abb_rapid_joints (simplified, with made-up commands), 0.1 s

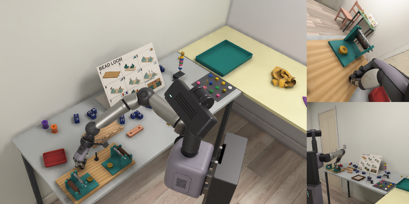R joints 102 24 52 80 -37 -31 -54, 540 12 837, 0 0 -100, 25 97 0, 0, tips 12 33 104, 19 41 105, 5 45 105, -8 35 50. Torso joints 741. Base. Camera -48 847 2210, 22 -70 -68, -93 -35 7
MoveAbsJ [101.9,24.5,51.7,80.3,-37.2,-30.8,-53.6], v10, fine, tool0;
g_MoveTo 0.0;
Set_thumb [11.9,32.5,104.5];
Set_index [19.5,41.4,105.4];
Set_middle [4.9,45.5,104.9];
Set_ring [-8.1,34.7,50.1];
Set_torso [741.1];
Set_base [0.0,0.0,0.0];

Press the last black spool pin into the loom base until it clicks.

MoveAbsJ [100.3,24.0,51.7,79.2,-37.2,-30.5,-54.4], v80, fine, tool0;
Set_thumb [12.7,38.6,102.6];
Set_index [18.8,39.2,104.6];
Set_middle [5.0,44.2,104.6];
Set_ring [-8.1,34.7,50.0];
